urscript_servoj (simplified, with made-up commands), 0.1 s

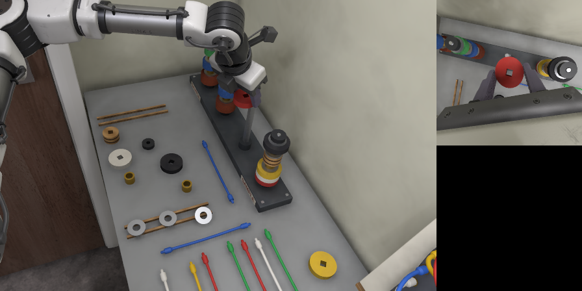R joints -47 104 84 103 -86 -76 127, 820 -62 1023, 42 -5 -90, -10 -99 1, 52. Torso joints 630. Base. Camera 250 -369 1555, 57 36 -74, 61 -79 8
servoj([-0.8244, 1.8232, 1.4744, 1.8021, -1.4926, -1.3285, 2.2096])
rq_move(135)
set_torso([0.630])
set_base([0.000, 0.000, 0.0000])

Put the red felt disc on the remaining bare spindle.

servoj([-0.7844, 1.8120, 1.4858, 1.7312, -1.4838, -1.3291, 2.2363])
rq_move(140)
